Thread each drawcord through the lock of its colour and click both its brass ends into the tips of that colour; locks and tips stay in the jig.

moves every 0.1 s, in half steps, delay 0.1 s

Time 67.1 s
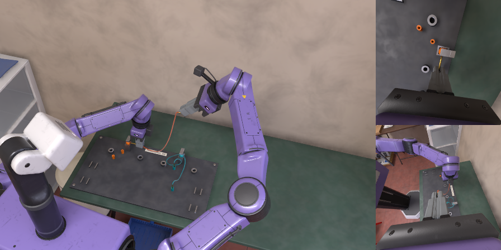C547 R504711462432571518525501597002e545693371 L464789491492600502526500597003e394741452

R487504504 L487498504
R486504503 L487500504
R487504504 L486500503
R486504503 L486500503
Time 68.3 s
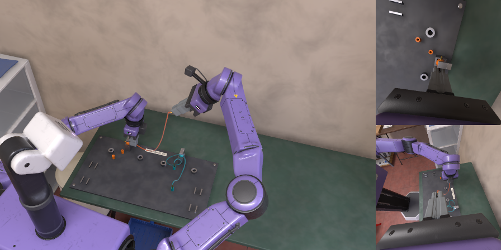C547 R498712464432571517525501597002e544693373 L458789492492600502525500597003e388742453

hold
hold
L500500500500500500512
hold
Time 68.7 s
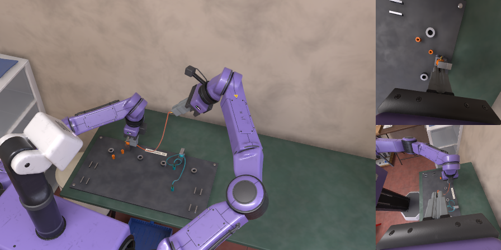C547 R498712464432571517525501597002e544693373 L458789492492600502525500597003e388742453

hold
hold
L500492500
L502468499
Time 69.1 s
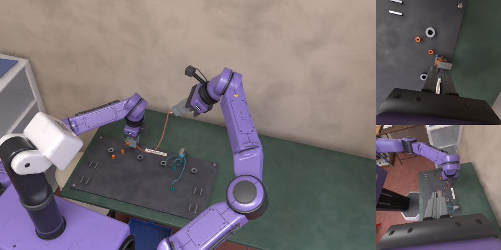C547 R498712464432571517525501597002e544693373 L458789492492600502525500597015e388742453

L502448499500502500512
L488448504499502494500
L466466508496500488500
L435488517495500480500
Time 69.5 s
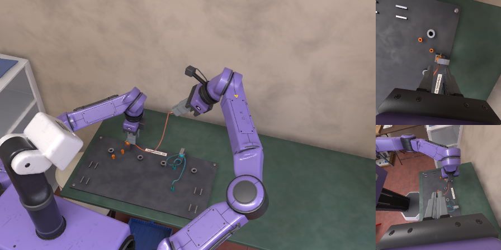C547 R498712464432571517525501597002e544693373 L457781492493600502526500596027e387738454

L421508521493500477500
L440530519494500479500
L472546507495500485500
L498544501
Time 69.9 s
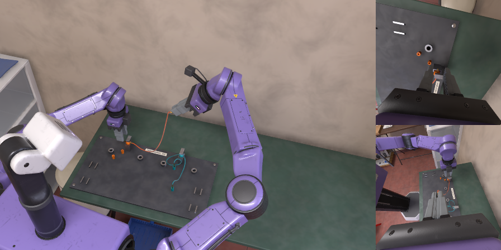C547 R498712464432571517525501597002e544693373 L446783496506600499526500597027e373743454

L506532499e504526491
L504516500
L501510497
hold
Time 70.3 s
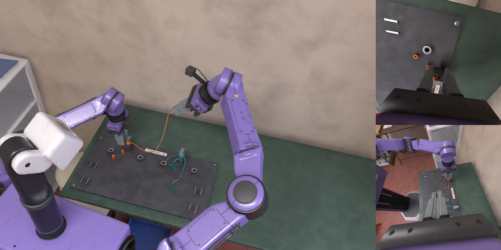C547 R498712464432571517525501597002e544693373 L447788496508600498526500596027e372748453

hold
hold
L500500500500500500474
hold
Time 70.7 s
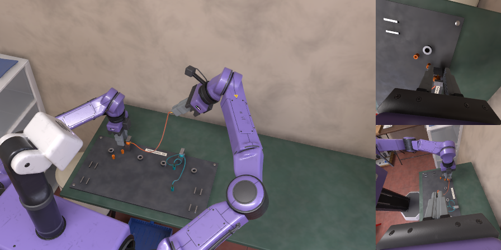C547 R498712464432571517525501597002e544693373 L447789495508600498526500597027e372748453

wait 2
R500502500 L498498501
R496506500 L492498502
R494514501 L482498504
R487524502 L469500509
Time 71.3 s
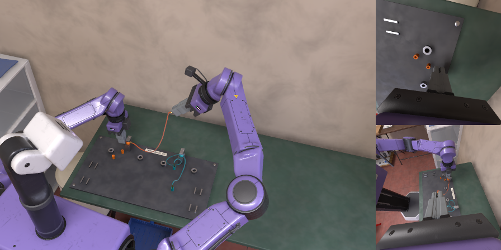C547 R498713464432571517525501597002e544693373 L447789495508600498526500596003e372748453

R484534504500502500500 L456500511
R479544506 L446496513
R476552510 L438488511
R475564512 L433476509
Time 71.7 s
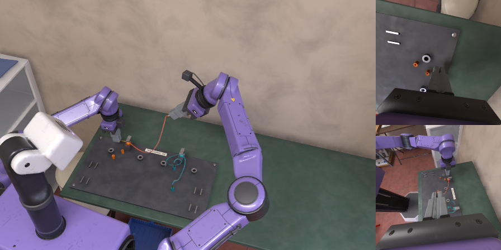C547 R495718464432571518526500597002e545695373 L440789497508600498526500597003e366748452

R473576518503500501500 L428464503
R472588521 L423454498
R472594525 L422446492
R474596524e495530525 L427446478
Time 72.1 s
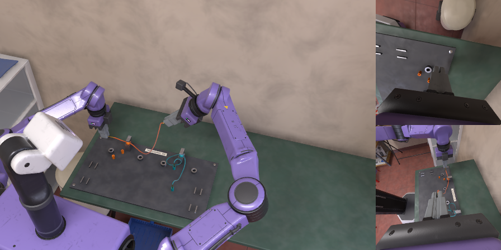C547 R491730467432571518526500597002e546700375 L428783498508600498526499596003e356745451

R476592523 L432450462
R481586521 L438456439
R483580520 L445464425e425474470
R487572518 L454476416
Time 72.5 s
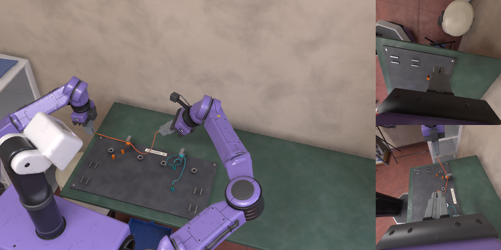C547 R486747471432571518526500597002e545705380 L415774493509600498526499597003e343742448

R489562514 L464498419e439480468
R491544509 L482534433e454500470
R496528506 L496568448
L511592463
